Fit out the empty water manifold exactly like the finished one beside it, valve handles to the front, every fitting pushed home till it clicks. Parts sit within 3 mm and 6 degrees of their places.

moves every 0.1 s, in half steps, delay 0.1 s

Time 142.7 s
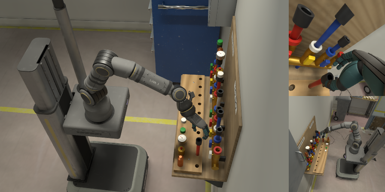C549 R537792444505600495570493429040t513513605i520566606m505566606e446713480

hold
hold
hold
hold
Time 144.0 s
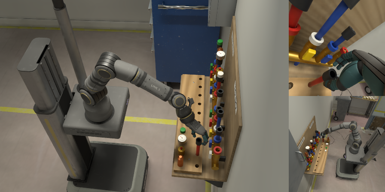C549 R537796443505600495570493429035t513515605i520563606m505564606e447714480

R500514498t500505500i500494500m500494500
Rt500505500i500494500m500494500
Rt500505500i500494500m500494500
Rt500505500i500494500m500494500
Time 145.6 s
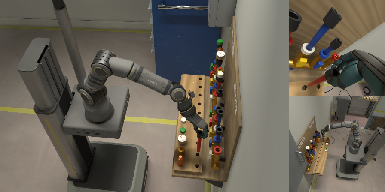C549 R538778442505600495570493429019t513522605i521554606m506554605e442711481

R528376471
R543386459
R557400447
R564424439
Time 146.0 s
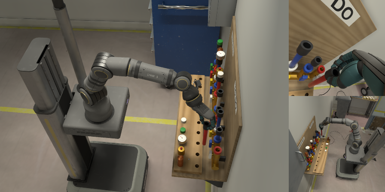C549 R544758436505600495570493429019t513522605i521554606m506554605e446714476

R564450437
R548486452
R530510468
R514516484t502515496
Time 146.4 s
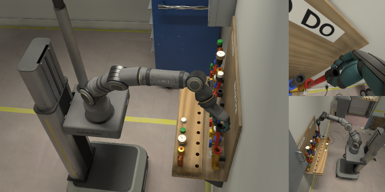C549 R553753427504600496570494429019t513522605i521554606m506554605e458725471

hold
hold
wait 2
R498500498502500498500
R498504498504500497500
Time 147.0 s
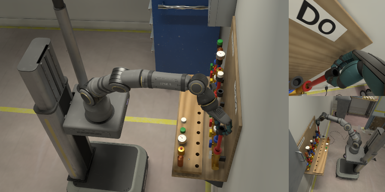C549 R554754426505600495570493429019t513522605i521554606m506554605e459725470

R498510498
R498518498
R498526498
R500532500
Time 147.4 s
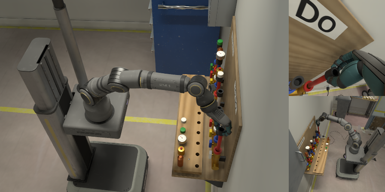C549 R554756426506600497570493429019t513522605i521554606m506554605e457725470

R500534500
R500532500
R500522500
R500510500502500500500
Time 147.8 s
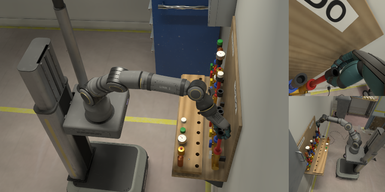C549 R554762426506600497570493429019t513522605i521554606m506554605e456724470

Rt503515496i498491497m499494498
hold
hold
Rt501508498i499496499m500497499
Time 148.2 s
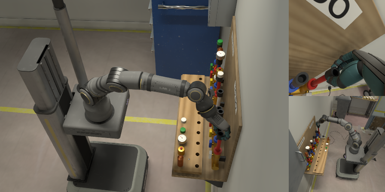C549 R554763426506600498570494429019t514522605i520554605m505553605e456724470

R500498500t499500500i501500500m501500500
Rt499499500i500501500m501501500
R500494500t499499500i500502500m500502500
R500486500498500500500t500499500i500502500m500503500
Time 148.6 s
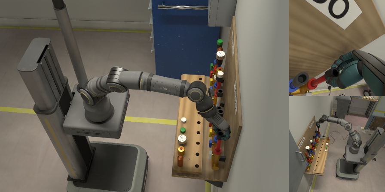C549 R554763426506600498570494429022t513520605i521555606m505555605e456724470

R500476500t500498500i500503500m500503500
R495470505496500501500t500492500i500509500m500508500
R491470511t500493500i500509500m500509500
R481478520496500501500m500507500
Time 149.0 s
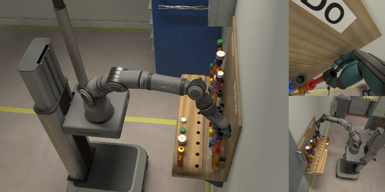C549 R553759427506600496570493429032t513516605i521561606m505560605e456723471

R477490525
R479504522i499501500
R486512512
R493522505
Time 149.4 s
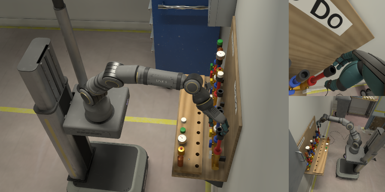C549 R550757431506600495570492429040t513513605i520566606m505566605e452719473

R496528501
R498532502
R498540500e497502492
R500542500i500499500
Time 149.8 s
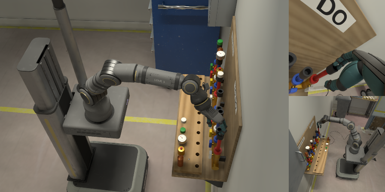C549 R549759431508600494570490429041t513513605i520567605m505566605e451718474

R500540498
hold
Ri500497500
Rm500498502
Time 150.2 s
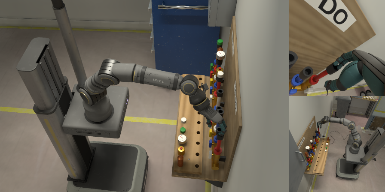C549 R549760431509599492570488429041t513512605i520567605m505566604e450717474

Rm500499502
R502526498m500499502
R502516496
R502506496
R500494498m500499503
R496480500
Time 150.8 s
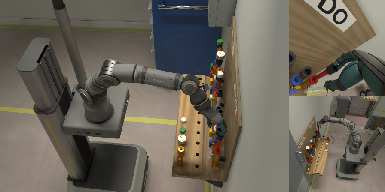C549 R549759431507600493570490429041t513512605i520566605m505566605e451718473

R490470499
R466480498502502502500i500501500m500500499
R442504499502506500500
R417540500500512500500m500501498
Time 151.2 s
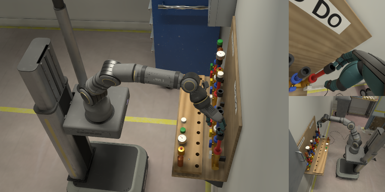C549 R546756431505600495570492429040t513512605i520565605m505565607e447716474

R405566500500518500500i500501500
R405586500500518502500
R411598499502518502500
R424608499502514502500
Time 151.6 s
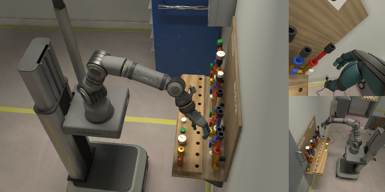C549 R530768431505600494563492422041t513512605i520566605m505566605e437709482

R436616500502512500500
R450622500
R460626501500504500500
R472624500
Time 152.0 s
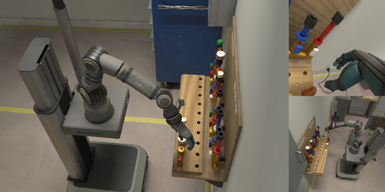C549 R519788431505600494557492418041t513512605i520566605m505566605e436709483

R482618502e540522471
R492598501
R496572500
R500540500
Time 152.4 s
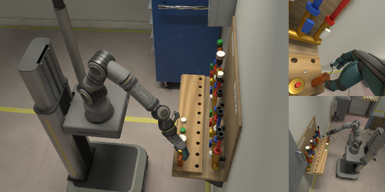C549 R516808431505600494557493418041t513512605i520566605m505566605e443712478

hold
hold
hold
hold
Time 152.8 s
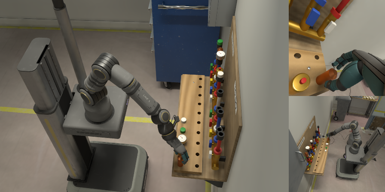C549 R516811431505600494557492418041t513512605i520566605m505566605e444713478

R500508498t500505499i500495500m500495500
R502518498
R502520498t499505500m500495500
R502514500t499504500i500496500m500495500
R500506500i500496500m500495500
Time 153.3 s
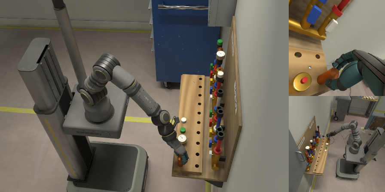C549 R516814431505600494557492418031t513517604i520561605m505561605e446714477

Rt500504500i500496500m500495500
Rt500504500i500496500m500495500
Rt500504500i500496500m500495500
Rt500499500i500496500m500501500
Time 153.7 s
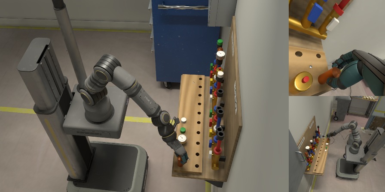C549 R516814431505600494557492418023t513520605i520557605m505556605e446714477

Ri500495500m500501500
Rt500505499i500499500m500497499
R500498498t501511498i499498499m500494498
R500482500
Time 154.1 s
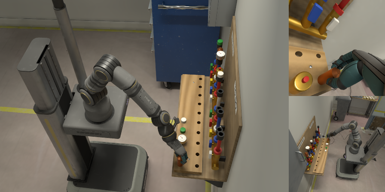C549 R516814431505600494557492418022t512520604i520554606m505556605e446714477

R502462500t501510498i499497499
R507438507t501510498i500496499
R517422512
R531408528t501512497i500495499m499494498
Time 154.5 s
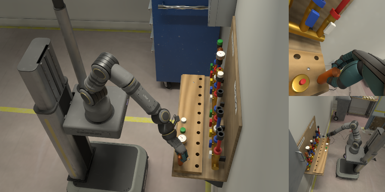C549 R516807431505600494557492418021t513521605i520555605m506555605e442712480

R543400542t501513497m499493498
R554398555t501514496i499494498
R559400560
R563404562m500493497
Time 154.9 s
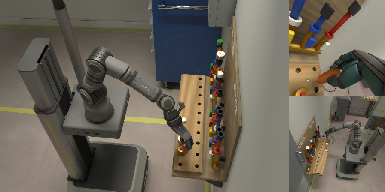C549 R524790439505600494557492418020t513522604i520555605m505555606e438709484

R563406562
R565406563
R567408561
R569408561
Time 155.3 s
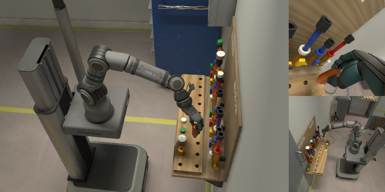C549 R535773450505600494557492418020t513522604i520555605m505555605e441710486

R571410561
R575412560
R577418558
R576434550500500500500
